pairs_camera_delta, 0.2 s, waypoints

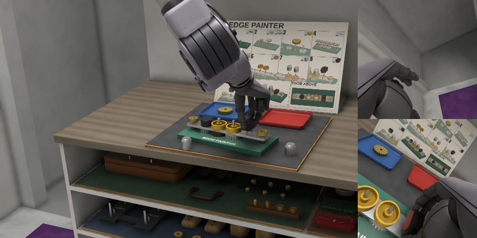R 189 6 1384, 6 93 36, 58 -33 74, 39, tips 15 20 125, 23 74 125, 5 74 125, -12 42 57, -27 39 53. L -691 -213 1708, 7 93 36, -11 36 -92, 96, tips 15 12 123, 26 -105 124, 5 -106 125, -16 -106 122, -40 -102 103. Base. Camera 599, -7 -93 -36

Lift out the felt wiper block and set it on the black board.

R: position x=+36 y=-15 z=-35 grip=-14 thumb thumb_x=+2 thumb_y=+22 thumb_z=-5 index index_x=-1 index_y=-11 index_z=-2 middle middle_x=+0 middle_y=-11 middle_z=-3 ring ring_x=+0 ring_y=+0 ring_z=+0 little little_x=+0 little_y=+1 little_z=-2 | L: position x=+0 y=+0 z=+0 | base forward=+0 left=+0 turn_left=+0.0
